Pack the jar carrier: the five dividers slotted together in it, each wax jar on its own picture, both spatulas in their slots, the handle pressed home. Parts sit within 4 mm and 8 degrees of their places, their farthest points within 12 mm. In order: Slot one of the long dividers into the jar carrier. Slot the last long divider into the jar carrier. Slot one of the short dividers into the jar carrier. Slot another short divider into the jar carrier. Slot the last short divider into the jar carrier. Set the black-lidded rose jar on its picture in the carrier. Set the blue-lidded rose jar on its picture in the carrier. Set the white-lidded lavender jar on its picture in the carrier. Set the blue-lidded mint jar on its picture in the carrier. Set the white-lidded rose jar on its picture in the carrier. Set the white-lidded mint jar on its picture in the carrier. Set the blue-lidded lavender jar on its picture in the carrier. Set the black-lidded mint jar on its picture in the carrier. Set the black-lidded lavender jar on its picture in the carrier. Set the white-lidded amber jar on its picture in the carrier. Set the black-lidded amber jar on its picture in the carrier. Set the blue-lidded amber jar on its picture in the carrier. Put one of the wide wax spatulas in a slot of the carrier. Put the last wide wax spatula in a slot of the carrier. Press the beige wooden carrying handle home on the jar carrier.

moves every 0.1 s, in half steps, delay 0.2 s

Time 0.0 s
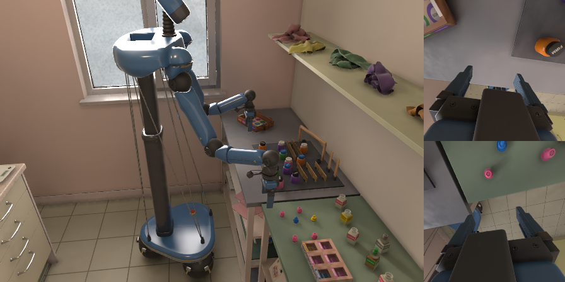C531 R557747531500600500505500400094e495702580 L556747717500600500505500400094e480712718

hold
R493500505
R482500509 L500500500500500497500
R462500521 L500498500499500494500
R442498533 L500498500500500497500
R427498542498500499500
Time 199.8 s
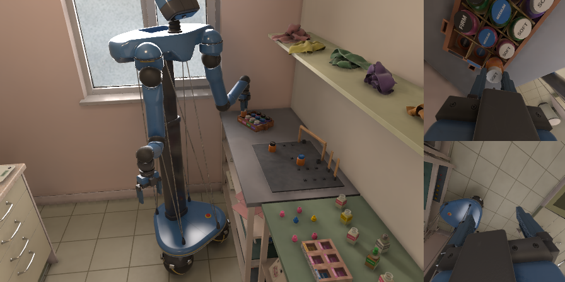C531 R418744537500600493429495429094e418714615 L556749794501600500441500419035e512709730

L500528500
L500522500
L500514500
L500510500500500500510
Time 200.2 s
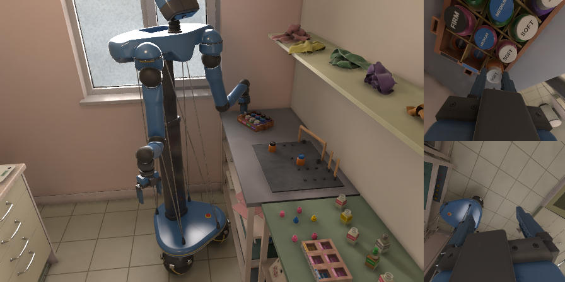C531 R418744536500600493429495429094e418714615 L556756794501600500441500419035e511709729

L500504500500500500507
hold
hold
hold
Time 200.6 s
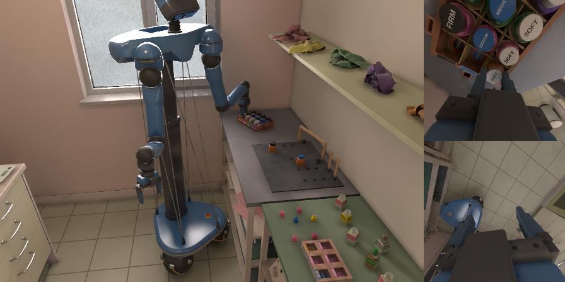C531 R418744536500600493429495429094e418714615 L556758794501600500441500419035e511709728

hold
L500486500
L500472500
L504466493
L506468477500500500512
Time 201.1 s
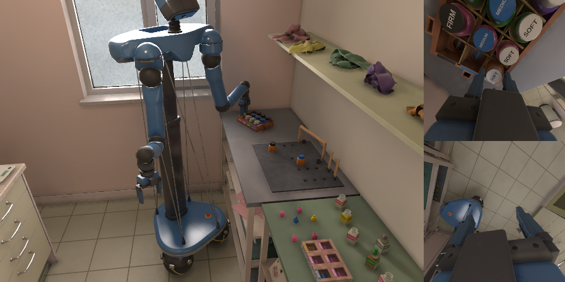C531 R418744537500600493429495429094e418714615 L556757794501600500441500419042e511709728

L515474453
L523482431
L527490413
L529492405
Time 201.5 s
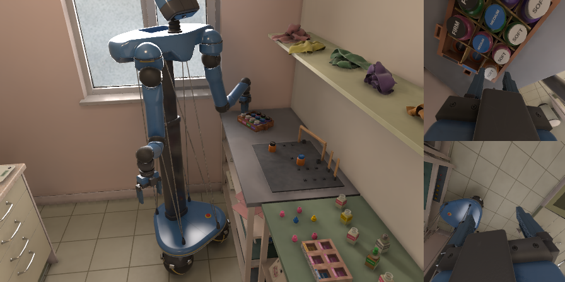C531 R418744537500600493429495429094e418714615 L558750789501600500441501419047e511710726

L531496402
L531500402
L533500403
L533500403500500497500
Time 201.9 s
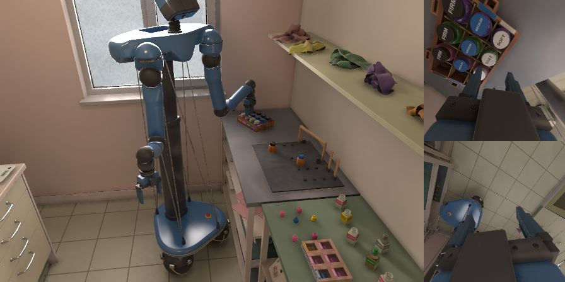C531 R418744536500600493429495429094e418714615 L564748769501600501441501419054e508713716

L533500403
L533500403
L532500400
L532500400
